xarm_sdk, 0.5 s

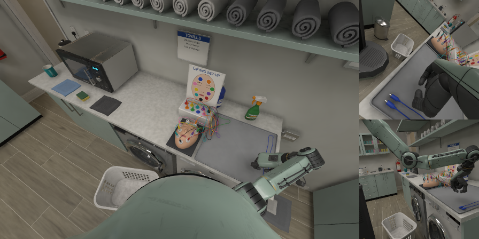R 429 -418 87, 2 -17 -98, 31 94 -16, 5, tips 22 39 128, 24 74 130, 8 52 90, -13 48 80. Base. Camera 104 8 912, 60 7 -80, 11 -99 0
arm.set_servo_cartesian([428.7, -418.2, 86.6, -170.9, 4.4, 162.3])
arm.set_gripper_position(38)
arm.move_thumb(22.1, 38.8, 128.4)
arm.move_index(24.0, 73.7, 130.4)
arm.move_middle(8.0, 52.3, 89.5)
arm.move_ring(-13.4, 48.0, 79.9)
base.move(0.0, 0.0, 0.0)

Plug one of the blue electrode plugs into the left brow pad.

arm.set_servo_cartesian([403.6, -450.5, 55.6, -170.0, 1.9, 163.8])
arm.move_thumb(22.1, 38.8, 128.8)
arm.move_index(23.9, 73.5, 130.4)
arm.move_middle(7.9, 52.6, 90.2)
arm.move_ring(-13.4, 48.8, 79.2)
